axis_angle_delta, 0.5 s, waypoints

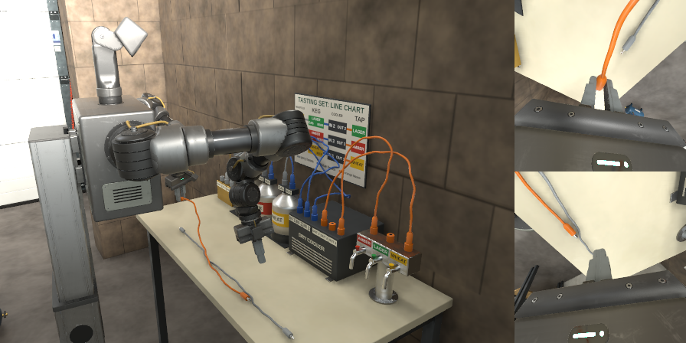R 414 -179 137, 14 -22 -96, 98 -10 17, 0. L 333 451 138, 8 25 -96, -92 -35 -16, 15. Base. Camera -73 -1210 785, 40 86 -30, 90 -43 -2

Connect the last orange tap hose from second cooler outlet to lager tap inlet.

right position: -6.8 4.2 -6.4; rotation: -0.78 -0.13 0.61 21.2; gripper: 2.7
left position: 0.0 0.1 0.0; rotation: -0.98 0.11 -0.15 0.1; gripper: 0.0
base: 0.0 0.0 0.0
